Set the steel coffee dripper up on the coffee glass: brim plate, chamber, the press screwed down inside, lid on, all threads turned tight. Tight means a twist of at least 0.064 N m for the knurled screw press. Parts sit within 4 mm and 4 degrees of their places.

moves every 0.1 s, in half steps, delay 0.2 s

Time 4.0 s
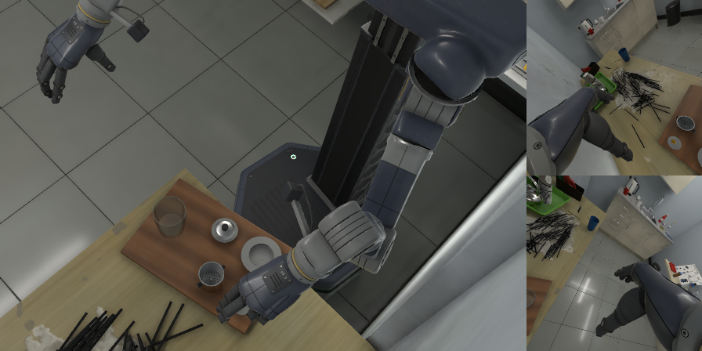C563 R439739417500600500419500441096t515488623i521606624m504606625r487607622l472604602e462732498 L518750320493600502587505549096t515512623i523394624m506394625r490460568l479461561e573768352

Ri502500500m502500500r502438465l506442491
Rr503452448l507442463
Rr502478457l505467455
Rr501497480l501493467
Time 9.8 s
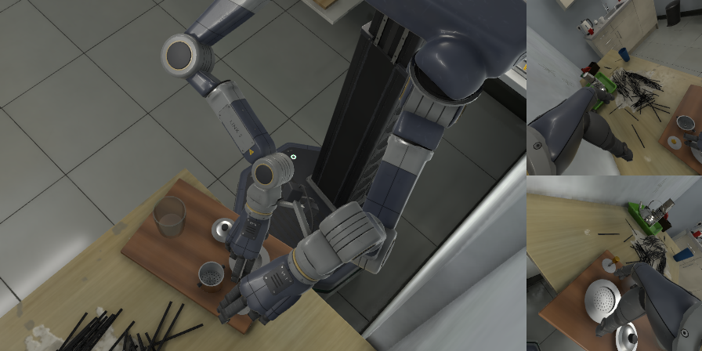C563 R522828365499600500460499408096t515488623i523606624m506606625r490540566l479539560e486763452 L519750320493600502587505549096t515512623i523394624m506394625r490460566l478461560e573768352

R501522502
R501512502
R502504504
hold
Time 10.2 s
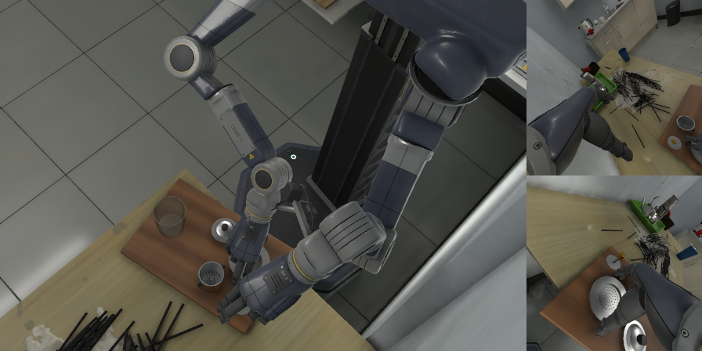C563 R522834365500600499460499408096t515488623i523606624m506606625r490540566l479539560e488765452 L519750320493600502587505549096t515512623i523394624m506394625r490460566l478461560e573768352

hold
Rt500504501i500493501m500496500
Ri500492501m500495500
Rt500504501i501493501m500495500
Rt500507500i501495500m500494500
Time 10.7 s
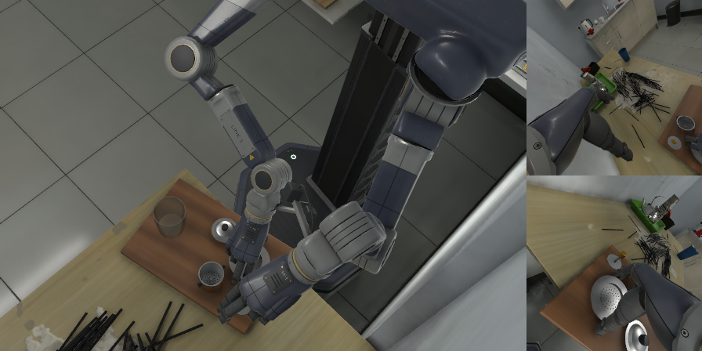C563 R522835365500600499460499408096t515491624i523599625m506604625r490540566l479539560e488765452 L519750320493600502587505549096t515512623i523394624m506394625r490460566l478461560e573768352

Ri500499500m500494500
Rt500501500m500494500
Rm500494500
Rt500507502i500496501m500498501l500500499
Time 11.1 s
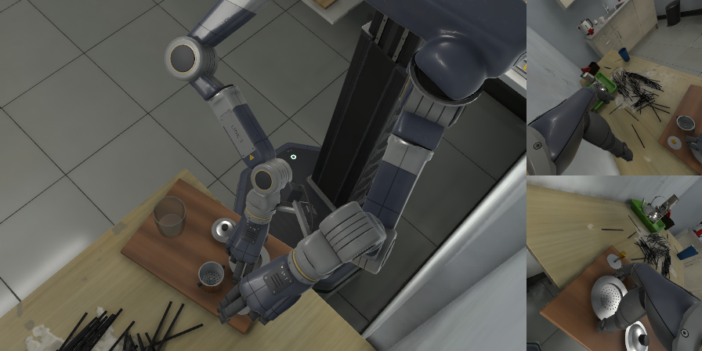C563 R522835365500600499460499408090t515494624i524599625m506600625r490540566l479539560e488765452 L519750320493600502587505549096t515512623i523394624m506394625r490460566l478461560e573768352

R501496502t500511502i500496501r500500497l500500498
R501480502l501500497
R499460503500502500500t500508501m500498500r500500497
R497438504500506500500m500497500r500501498l501501498e484480494
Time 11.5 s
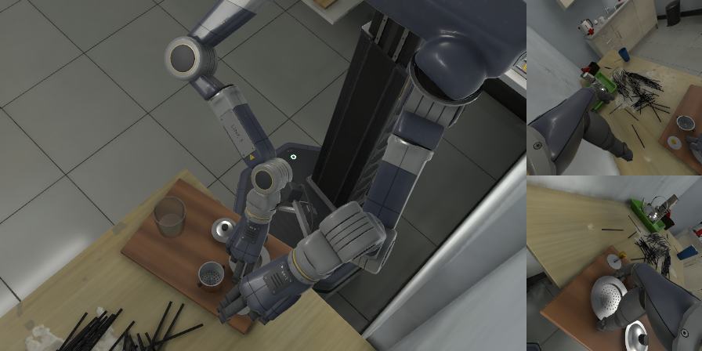C563 R522833365500600499460499408089t515495624i524598625m506600626r490540564l479539558e488765452 L519750320493600502587505549096t515512623i523394624m506394625r490460566l478461560e573768352

R490422507500508500500r500501498e478472495
R462424518500510500500e469476515
R435438531500512500500i499495501l500500499e460480537
R419452539500512500500e458484551
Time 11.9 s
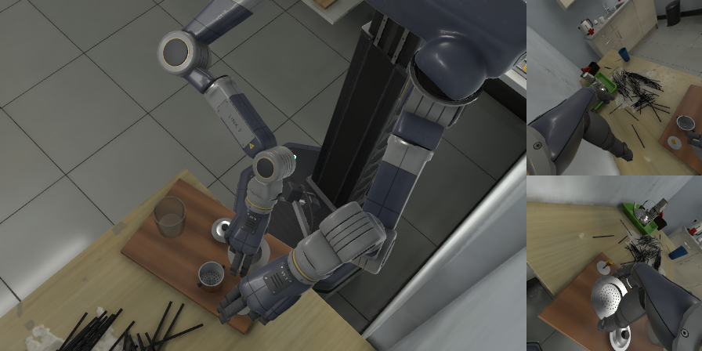C563 R520820366500600499456499410089t515495624i524599625m506600625r490541562l479540556e485761452 L519750320493600502587505549096t515512623i523394624m506394625r490460566l478461560e573768352

R412464543500512500500e460484559
R409468542500512500500e463482560
R409468542502512499500e467482560
R412466543502512499500e471482560
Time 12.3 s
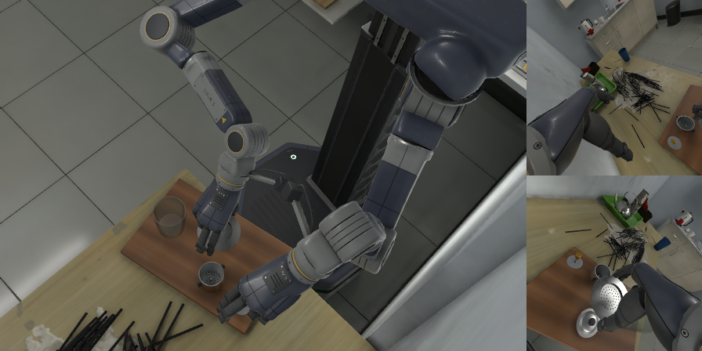C563 R502810374500600499447499415089t515495624i524598625m506599625r490541561l479540555e476758463 L519750320493600502587505549096t515512623i523394624m506394625r490460566l478461560e573767352

R414470542500512500500e477482558
R426492536501512502500e488492548
R444514527501510502500e497502535
R472528516500508500500e504510518
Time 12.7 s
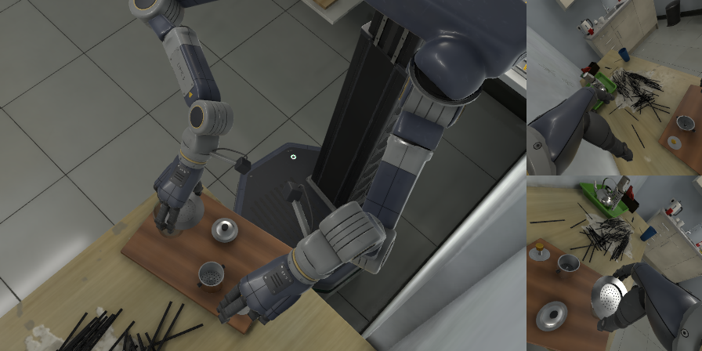C563 R482804383500600499439499420089t515495624i524598625m506599625r490541561l479540555e469754477 L519750320493600502587505549096t515512623i523394624m506394625r490460566l478461560e573768351

R492530506500506500500
R501518502
hold
hold
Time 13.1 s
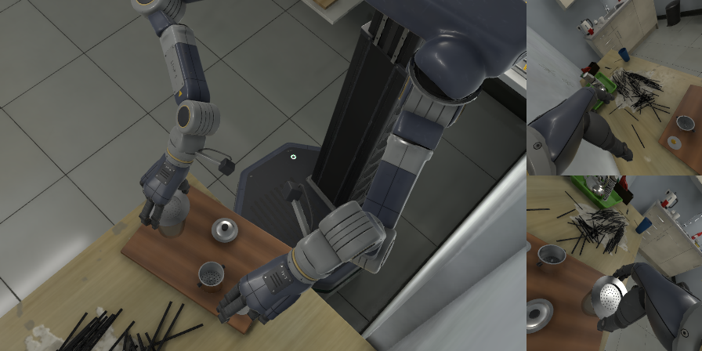C563 R477810386500600500435500424089t515495624i524598625m506599625r490541561l479540555e470756482 L519750320493600502587505549096t515512623i523394624m506394625r490460566l478461560e573768352

hold
R503506501500500504500
R503514501499500507500
R503514501
R501512502501500502500
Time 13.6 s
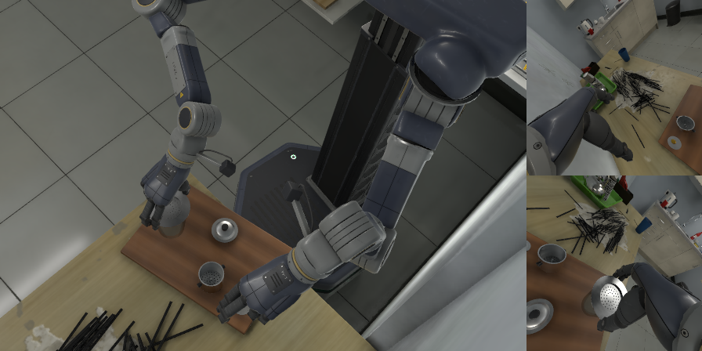C563 R477810386498600500435499424089t515495624i524598625m506599625r490541561l479540555e470756482 L519750320493600502587505549096t515512623i523394624m506394625r490460566l478461560e573768352

R501510502
R501508502
R501504502
hold
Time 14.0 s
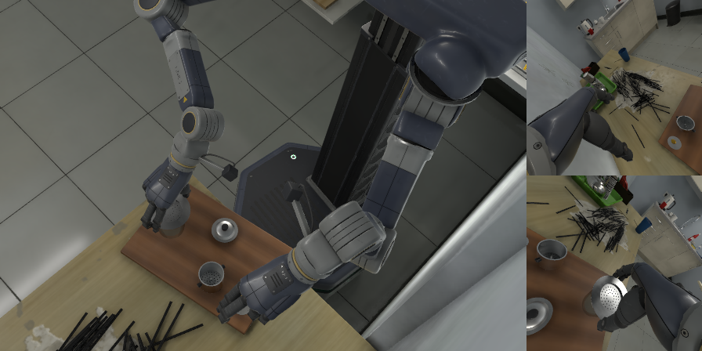C563 R477813386496600500435497424089t515495624i524598625m506599625r490541561l479540555e471758482 L519750320493600502587505549096t515512623i523394624m506394625r490460566l478461560e573768352

R501500502
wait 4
R503500501
hold
hold
hold
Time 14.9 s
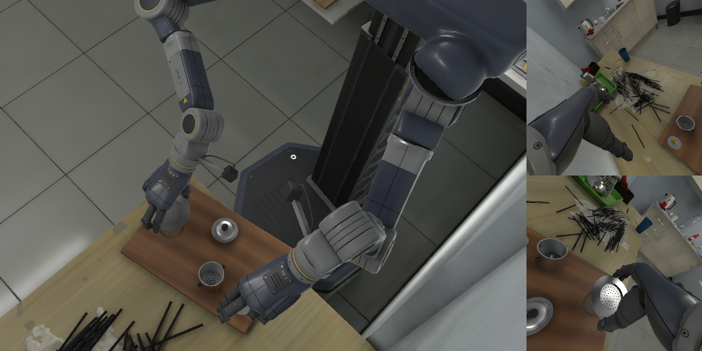C563 R477814386496600500435497424089t515495624i524598625m506599625r490541561l479540555e472758482 L519750320493600502587505549096t515512623i523394624m506394625r490460566l478461560e573768352

Rt500503500i500497500m500499500
Rt501500500i500499500m500499500
Rt500499500i500502500m500502500
Rt500498500i500503500m500503500
Rt500497500i500501501m500505500
Rt500496500i500504500r500500501l500500501
Rm500502500r500500502l500500502
Rl500499502
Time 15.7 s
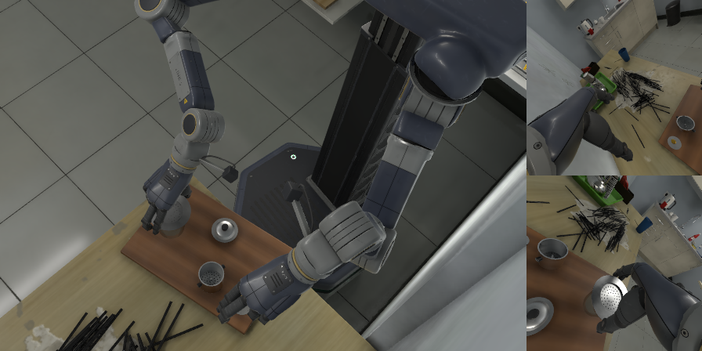C563 R477814386496600500435497424096t515491624i524601626m506603625r490541561l479540555e472758482 L519750320493600502587505549096t515512623i523394624m506394625r490460566l478461560e573768352

R501488502498502501500r500500502l500499502
R501470502496506502500r500500502l500500502
R503460501495514503500r500500502e495490489
R507462497493524503500
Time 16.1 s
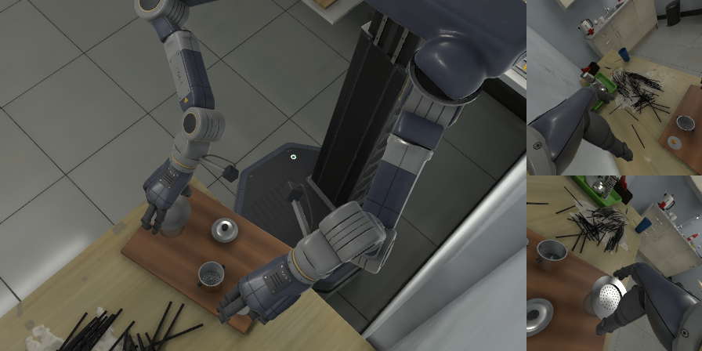C563 R477811386496600499434496425096t515489623i524603625m506604625r490541564l478539558e471758482 L519750320493600502587505549096t515512623i523394624m506394625r490460566l478461560e573768352

R514474489491530504500
R523492478489532505500r500499501
R527502469489532505500
R530508466489532505500
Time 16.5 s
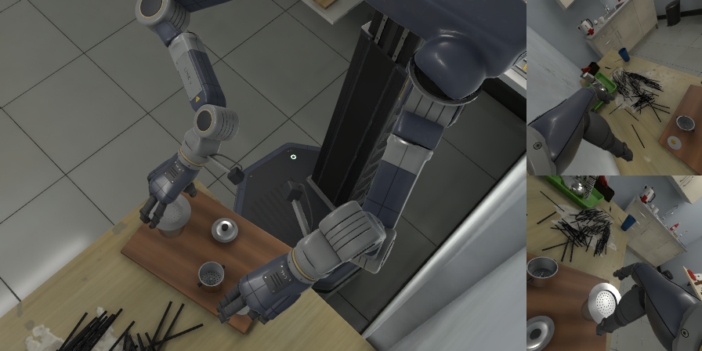C563 R480806383492599493420489441096t515489623i524603625m506604625r490541566l478539559e474760474 L519750320493600502587505549096t515512623i523394624m506394625r490460566l478461560e573768352

R530510466488532503500e535514434
R530512466487532502500e538510435
R531512463486532502500e543510437
R532512465486532502500e546508438
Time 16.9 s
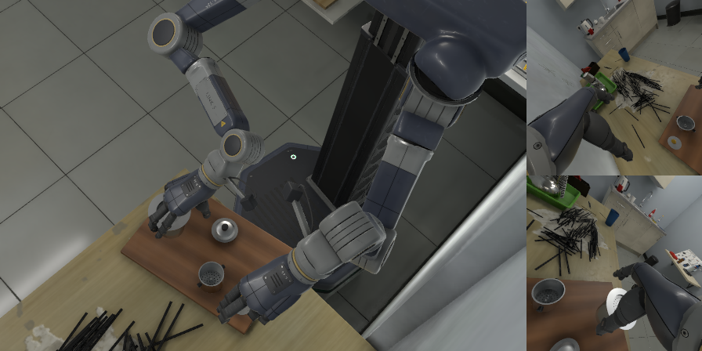C563 R485808375487598488409484461096t515489623i524603625m506604625r490540566l478539559e479763464 L519750320493600502587505549096t515512623i523394624m506394625r490460566l478461560e573768351

R533512466486532502500
R530512466485532501500
R530512466485532501500
R532510465484532499500
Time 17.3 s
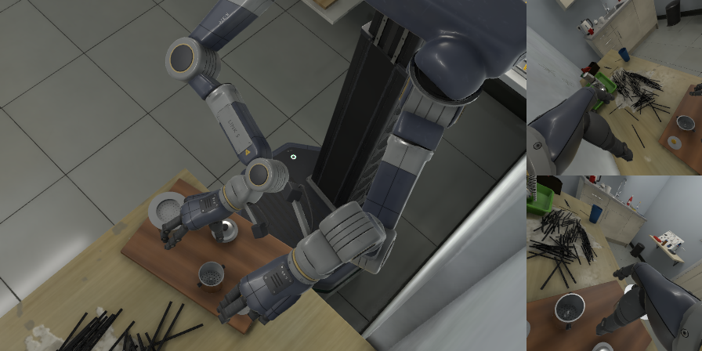C563 R492811365481596481403479491096t515489623i524603625m506604625r490540566l478539559e492765447 L519750320493600502587505549096t515512623i523394624m506394625r490460566l478461560e573768351

R530510466484530499500
R529510468486528498500
R525508473488524497500
R517506481490518498500
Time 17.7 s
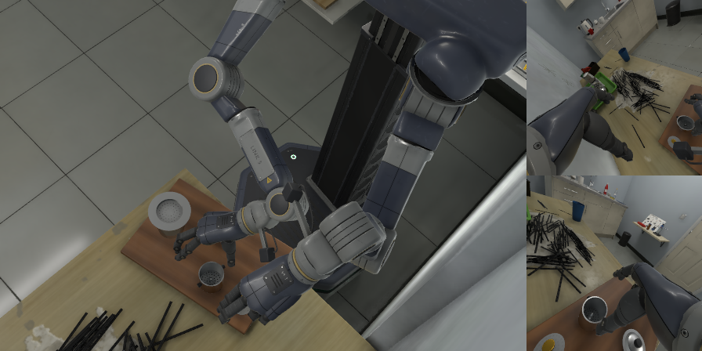C563 R498814358477594475403480513096t515489623i524603625m506604625r490540566l478539559e502764438 L519750320493600502587505549096t515512623i523394624m506394625r490460566l478461560e573768351

R511504490493510499500
hold
hold
hold
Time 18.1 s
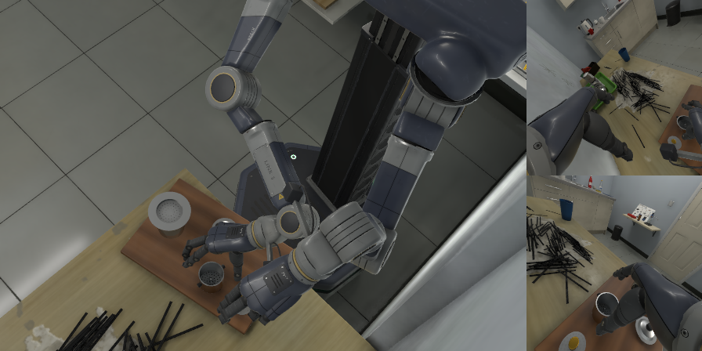C563 R501815353475593472405482526096t515489623i524603625m506604625r490540566l478539559e510762432 L519750320493600502587505549096t515512623i523394624m506394625r490460566l478461560e573768351

hold
hold
R501518502t500507501i500497500m500496500
R499536503t500508501i500490500m500488500
R500542504t500507501
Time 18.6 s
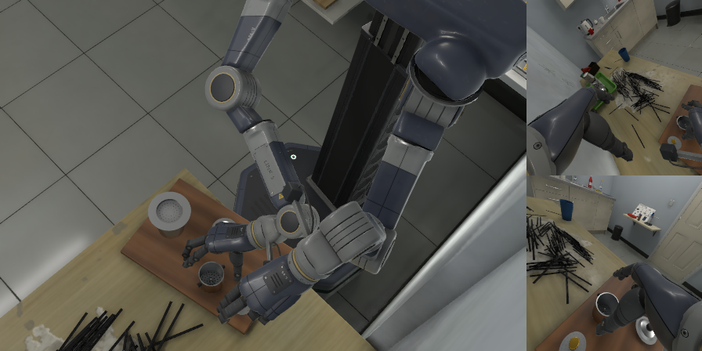C563 R501815353475593472405482526096t515489623i524603625m506604625r490540566l478539559e510762432 L519750320493600502587505549096t515512623i523394624m506394625r490460566l478461560e573768351

R500540504t500505500i500494499m500495500e515500495
R500532504t500504500m500497500e513498494
R499520503t500504500
R500512504500500500500
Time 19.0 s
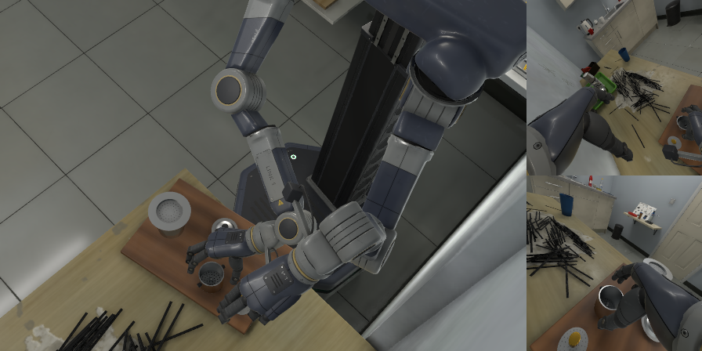C563 R501824353475593472405482526080t515498625i523592626m506593625r490540566l478539559e513764432 L519750320493600502587505549096t515512623i523394624m506394625r490460566l478461560e573767352

Rt500510501i500495500m500494500r500501498l501500499
Rt500503500i500499500m500498500r500501500l501500500
Rt500510500i500496500m500495499r500501498l500500499
Rt500496499i500502500m500503500r500500501l500500501
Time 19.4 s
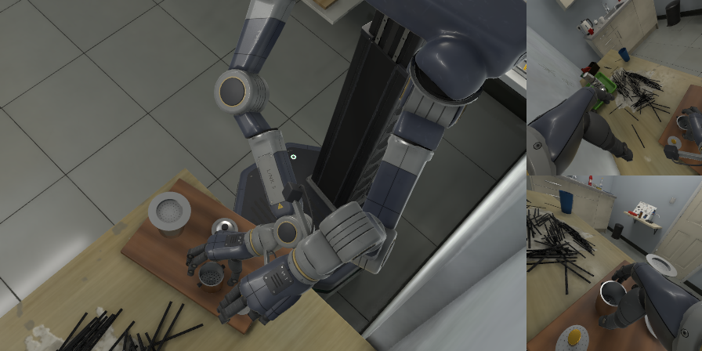C563 R501827354475593472405482526069t515505625i523589626m506589625r490540565l479539559e515764431 L519750320493600502587505549096t515512623i523394624m506394625r490460566l478461560e573767352

hold
R501496502
hold
hold
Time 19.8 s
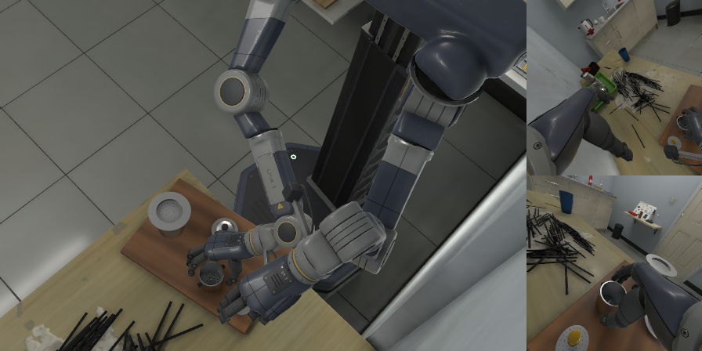C563 R501827354475593472405482526072t515504624i523590626m506591625r490540566l479539559e514764431 L519750320493600502587505549096t515512623i523394624m506394625r490460566l478461560e573767352

hold
Rt500506500i500497500m500495500
hold
Rt500506500i500497500m500495500
Rt500505500i500497500m500495500
Rt500505500i500497500m500495500
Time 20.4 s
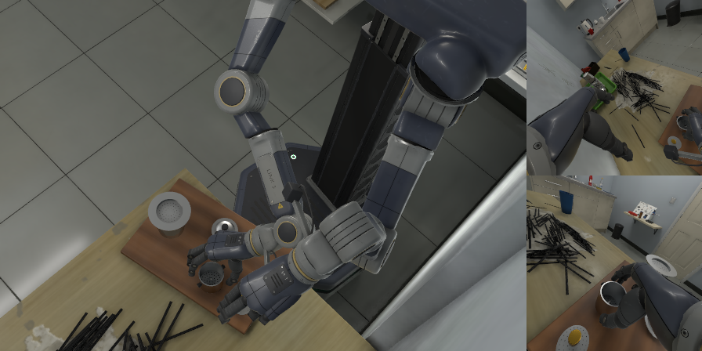C563 R501827353475593472405482526066t515507624i523589626m506588625r490541566l479539559e515764431 L519750320493600502587505549096t515512623i523394624m506394625r490460566l478461560e573767352

Rt500505500i500497500m500495500
Rt500504500i500496500m500495500
Rt500504500m500495500
Rt500499500i500496500m500499500
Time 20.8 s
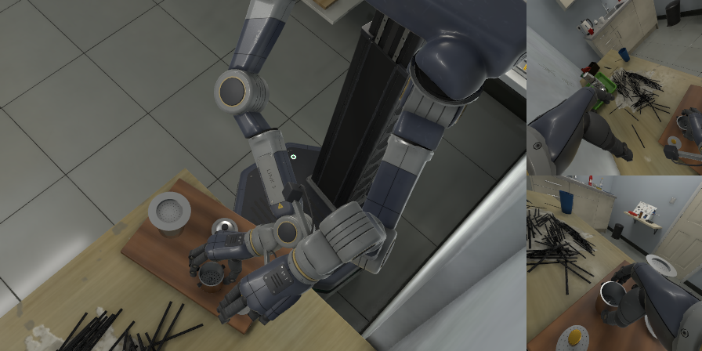C563 R501827353475593472405482526055t515513624i523584626m506581626r490541566l479539559e515764431 L519750320493600502587505549096t515512623i523394624m506394625r490460566l478461560e573767352

Ri500496500
Ri500496500
Rt500503500i500500499m500498499
Rt500508500i500497500m500496499r500500499l500500499
Rt500514499i500495500m500493499r500500497l500500497
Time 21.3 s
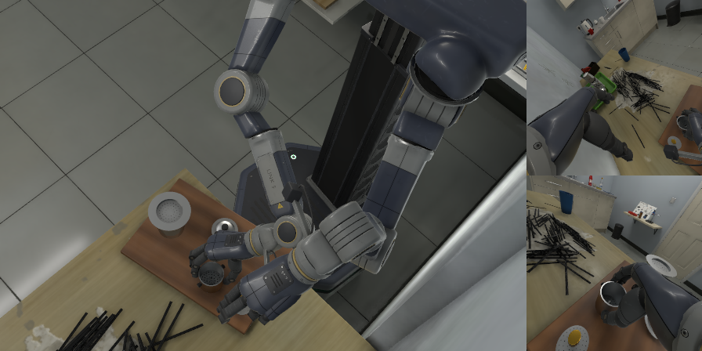C563 R501827353475593472405482526054t515511624i523580626m506580626r490541566l479539559e514764431 L519750320493600502587505549096t515512623i523394624m506394625r490460566l478461560e573767352

R500490504500498500500t500515498i500493499
R500474504502494499500t500515498i499492499m500491498r500500497l501500497
R499460503502488499500t501515498i499492499r500500497l501501498
R498450501504480500500l501501498
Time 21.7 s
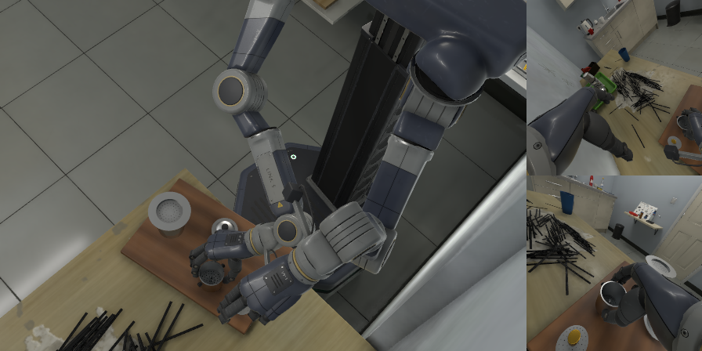C563 R501824354476593472404482524050t515514624i524580625m506579625r490540563l479539556e512764432 L519750320493600502587505549096t515512623i523394624m506394625r490460566l478461560e573767352

R499444503506472499500r500500497l500500498
R499442503505468497500
R496444506505466497500r499500497l500500498e446492526
R492448511504466498500e444492531
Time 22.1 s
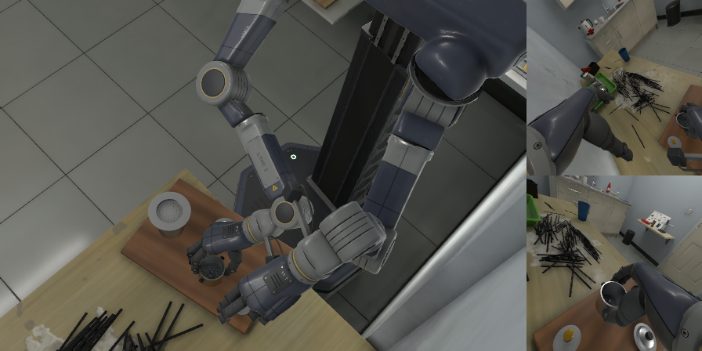C563 R501814353481594472402483507050t515514624i523579625m506579625r491540560l479540554e505764436 L519750320493600502587505549096t515512623i523394624m506394625r490460566l478461560e573767352

R486456518504466498500e446496540
R483464524504466498500r500501498l500501498
R475472532501464497500
R470482539501464497500
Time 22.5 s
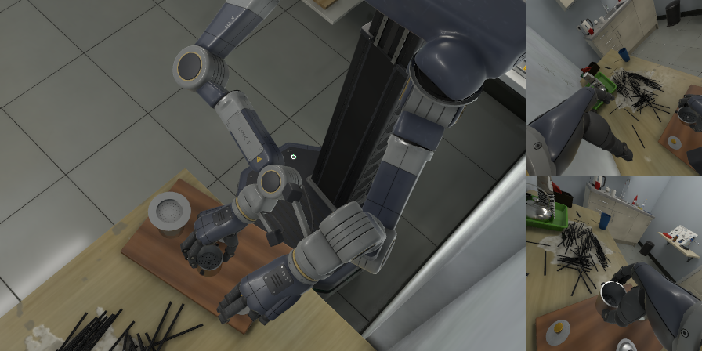C563 R498803357491595471404484477050t515514624i523579625m506579625r490540558l479540552e490763446 L519750320493600502587505549096t515512623i523394624m506394625r490460566l478461560e573768352

R466488545501466497500
R465490548499466498500t502515498r500502499l500501500e456502588
R465492548499466498500e458496592
R464492549496466497500e466492594
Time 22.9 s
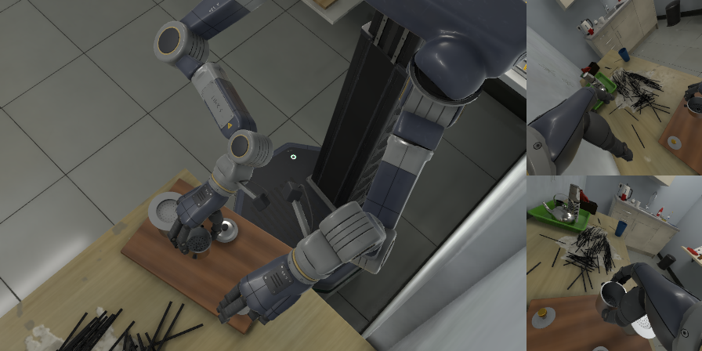C563 R493800365500596471412486455050t515514624i523579625m506579625r490541556l478541551e483765460 L519750320493600502587505549096t515512623i523394624m506394625r490460566l478461560e573768352

R464492551496464497500e471488596
R463492551496464497500e474480593
R464494549496466497500e475470586
R465496546495466498500e476456578
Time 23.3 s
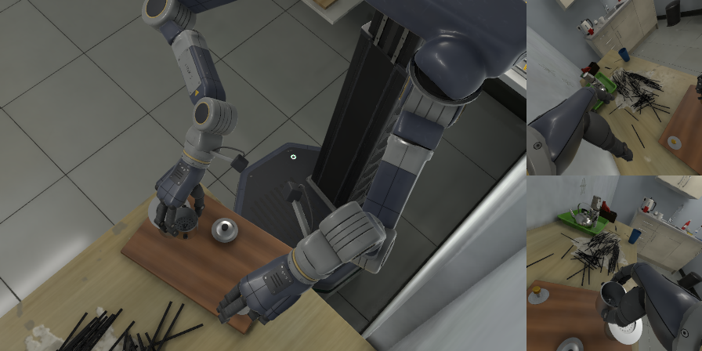C563 R484799377511595470430486430050t516514624i523579625m506579625r490543556l478542551e474762486 L519750320493600502587505549096t515512623i523394624m506394625r490460566l478461560e573768352

R468500540495468498500
R474504533495472498500
R484508521495478498500
R494512510497484499500
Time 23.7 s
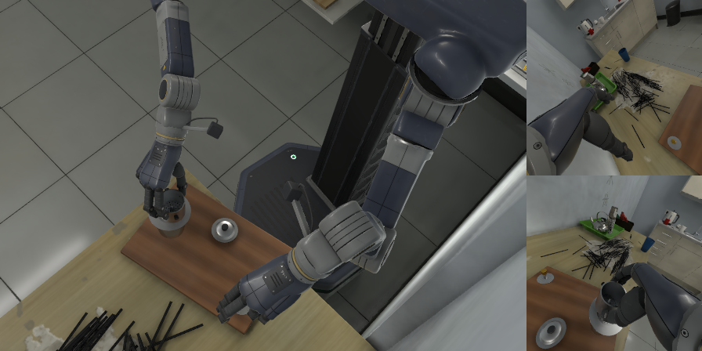C563 R478799385518594470446484417050t516514624i523579625m506579625r490543556l478542551e470755499 L519750320493600502587505549096t515512623i523394624m506394625r490460566l478461560e573767352

R499512503497490499500
R501506502
R501500502500500500500t500515498m500492499
hold
